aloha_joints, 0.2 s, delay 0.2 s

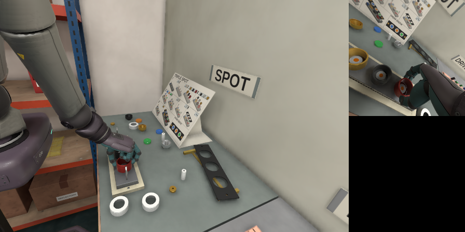R joints 49 41 44 147 23 -40 -43, 365 -1 64, 1 1 -100, 100 -2 1, 46, tips 13 16 124, 23 76 125, 6 77 125, -10 43 56, -22 42 51. Torso joints 703. Base. Camera 320 -479 472, 40 81 -43, 91 -40 7
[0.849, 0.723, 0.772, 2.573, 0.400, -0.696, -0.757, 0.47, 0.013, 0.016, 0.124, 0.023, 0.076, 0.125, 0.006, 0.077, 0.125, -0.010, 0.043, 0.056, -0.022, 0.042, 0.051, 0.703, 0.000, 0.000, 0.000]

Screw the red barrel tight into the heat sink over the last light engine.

[0.580, 0.763, 0.841, 2.530, 1.029, -1.041, -0.513, 0.34, 0.013, 0.019, 0.124, 0.024, 0.076, 0.125, 0.006, 0.076, 0.125, -0.011, 0.043, 0.056, -0.021, 0.041, 0.051, 0.702, 0.000, 0.000, 0.000]
